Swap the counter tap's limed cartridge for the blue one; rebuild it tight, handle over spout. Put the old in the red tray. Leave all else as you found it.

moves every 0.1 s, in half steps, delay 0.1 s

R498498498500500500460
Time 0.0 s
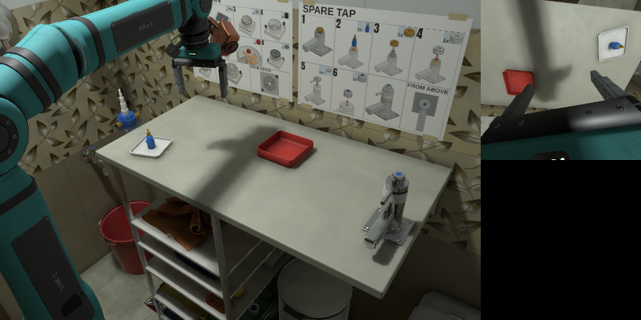C534 R468610488500600500406500534110

R505498493500504500460
R513498486500512500460
R533498471500522500466
R554498457500532500500
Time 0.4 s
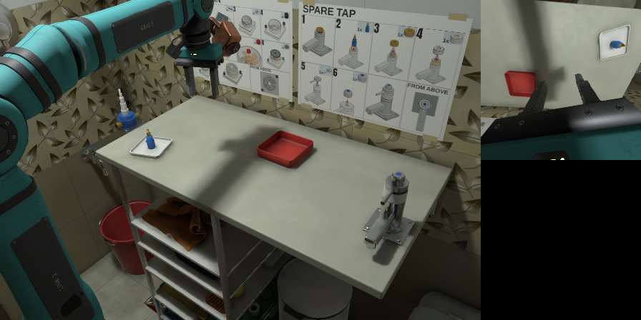C534 R469610487500600500407500538045

R578498438500538500500
R594498425500540500500
R602498416500542500500
R606498415500542500500
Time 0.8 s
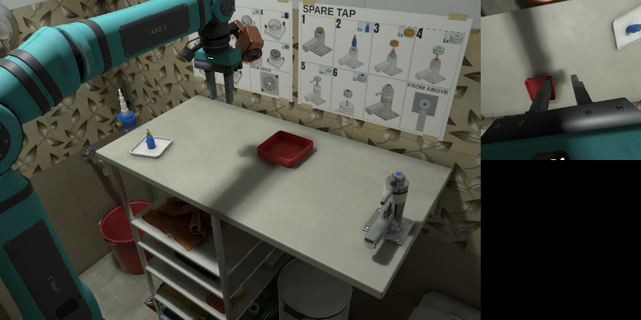C534 R483610477499600500418499557040

R608498415500542498500
R608498415498542498500
R608496413498542498500
R608498413498542498500
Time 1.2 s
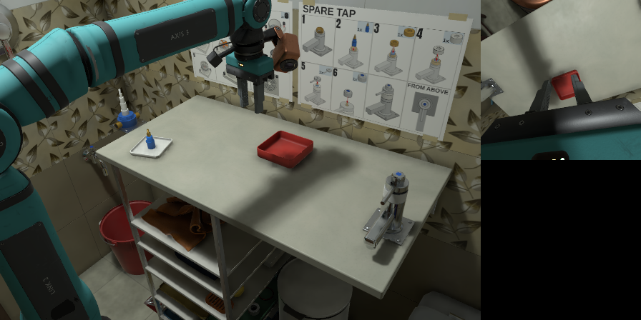C534 R501610462499600501435499576040

R608498413498542498500
R608498413498540500500
R608496413498540500500
R608498413498542500500
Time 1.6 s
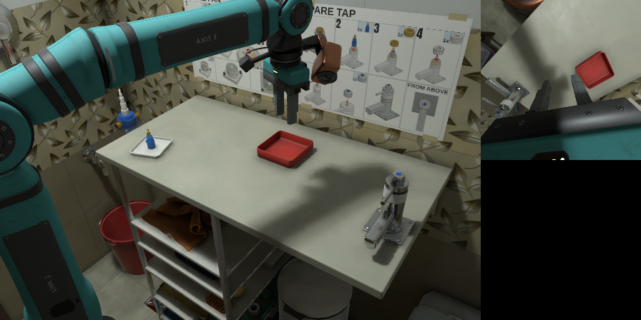C534 R520610447499600501456499590040

R606498413498542498500
R606498415498542498500
R606498415498542498500
R608498415498542498500
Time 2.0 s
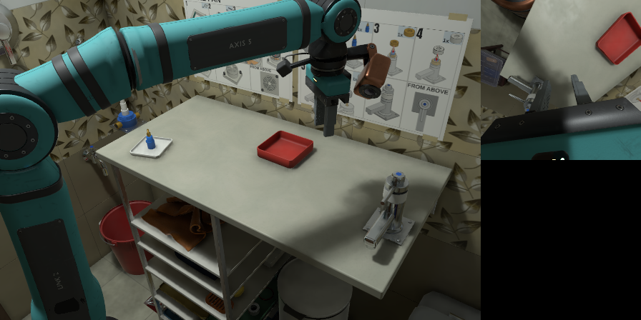C534 R539610432499600501480499598040

R606498415498542498500
R606500415500542500500
R596502423500542500500
R585508433500542500500
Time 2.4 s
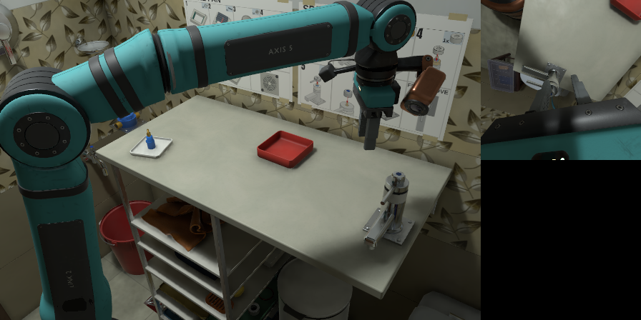C534 R558610418499600501505499600040

R559512451498536498500
R536514468498530498500
R517510485498520498500
R505504493
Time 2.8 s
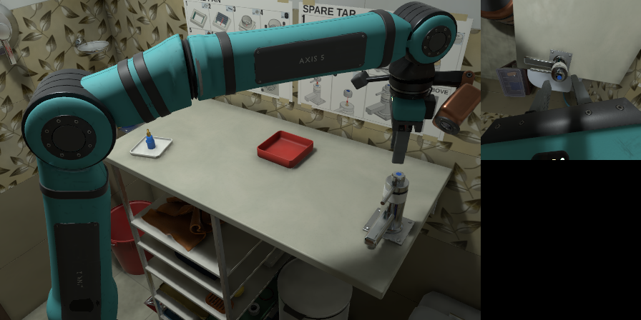C534 R568613410500600501526499596040

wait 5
R496496499
R494494499
hold
hold
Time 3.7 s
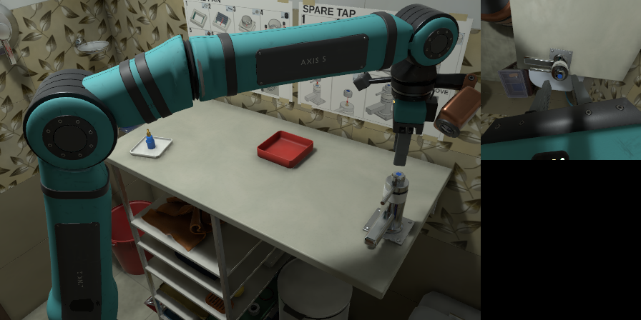C534 R569613409500600500529500596040

hold
R498498498
R501508492
R506522489
R506540491
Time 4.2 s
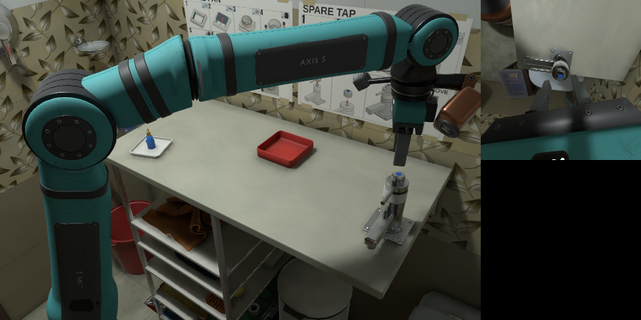C534 R569614409500600500529500596040

R503550494
R498548498
R496540499
R496528499
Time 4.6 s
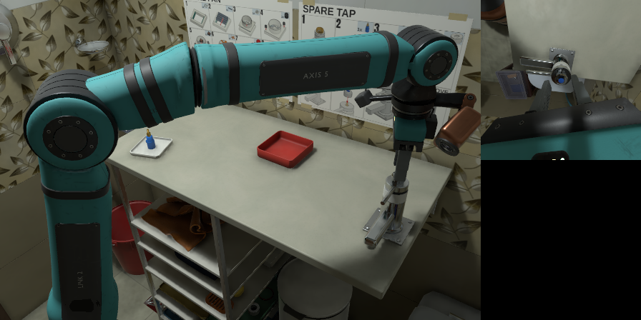C534 R570622408500600500529500596040

R496520499
hold
hold
hold
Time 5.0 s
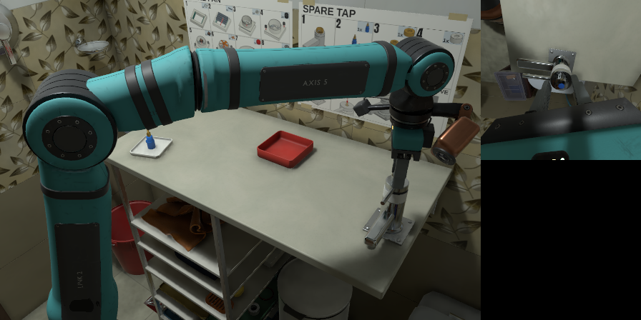C534 R570626408500600500529500596040

R498496500500500500460
hold
hold
hold
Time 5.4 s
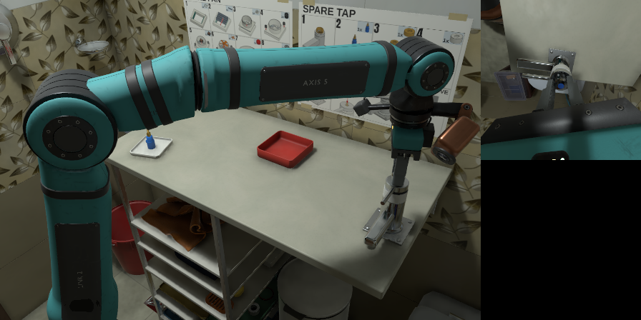C534 R570626408500600500529500596023

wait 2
R498496498500454500500
R498496498500408500500
R496494497500372500500
R496494497500366500500
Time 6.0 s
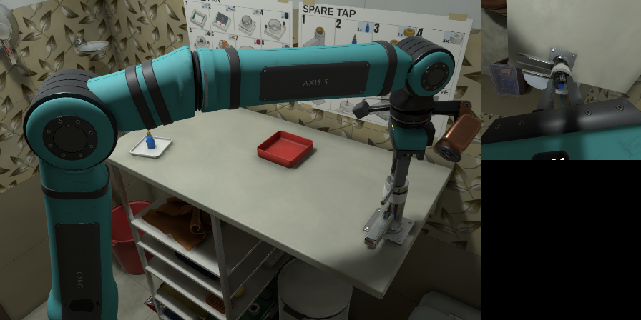C534 R570626408500600500508500600023

R496492497500364500500
R496492497500364500500
R496492497500364500500
R496492499500364500500
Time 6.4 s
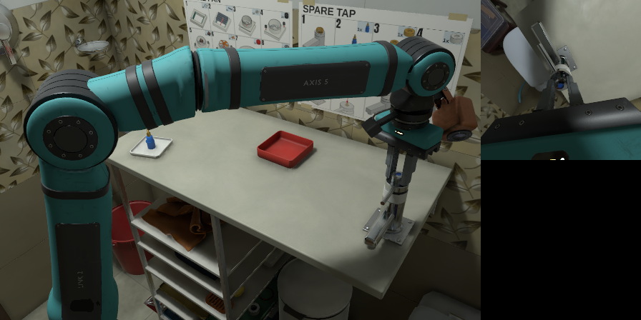C534 R570626408500600500433500574023

R496490499500364500500
R496490499500364500500
R496490499500364500500
R496490499500364500500
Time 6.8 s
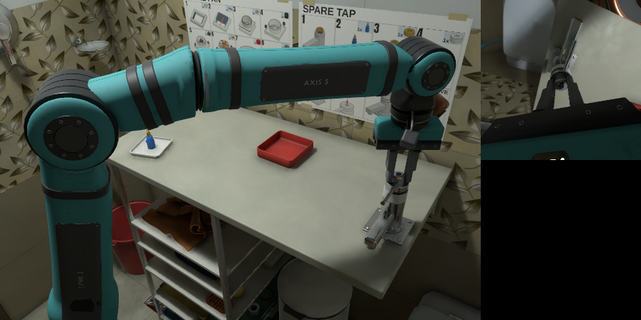C534 R570626408500600500400500501023

R496490499500364500500
R494490499500364500500
R494490497502364500500
R494490497502368500500
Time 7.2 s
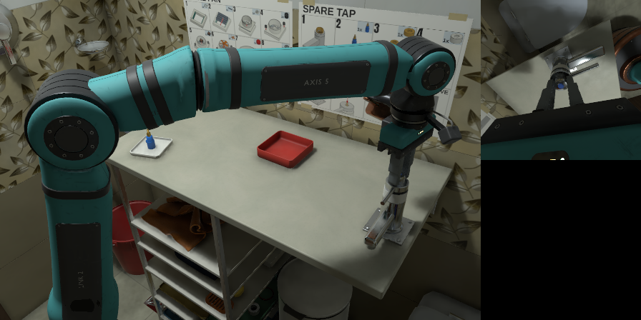C534 R570626408500600500431500428023

R494490497500390500500
R494490497500420500500
R494492497500456500500
hold
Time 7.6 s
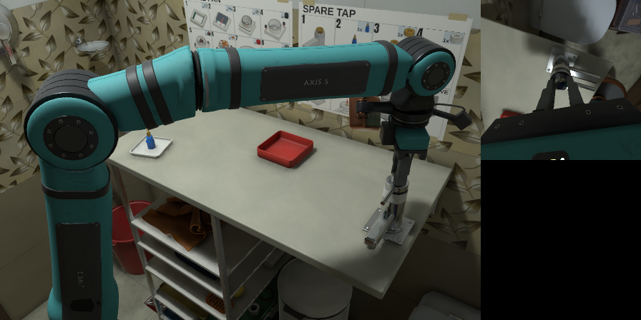C534 R570626408500600500492500400023

hold
hold
R494492497500544500517
R494494497500588500500
